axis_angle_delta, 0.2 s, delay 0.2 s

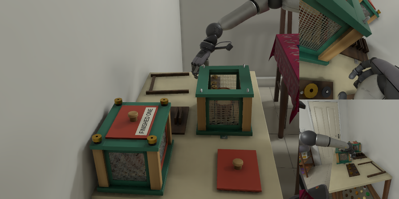R 547 -297 78, 0 1 -100, 82 57 0, 19, tips 14 17 91, 14 60 91, 5 37 63, -9 34 56. Base. Camera 826 1042 661, -3 -90 -44, -99 8 -9

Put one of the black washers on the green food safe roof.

position: 0.0 0.0 -4.4; rotation: -0.66 -0.74 -0.10 0.2; gripper: 1.8; thumb: 0.0 0.0 -0.1; index: -0.1 0.0 0.0; middle: 0.0 -0.1 0.0; ring: 0.0 0.0 0.1
base: 0.0 0.0 0.0
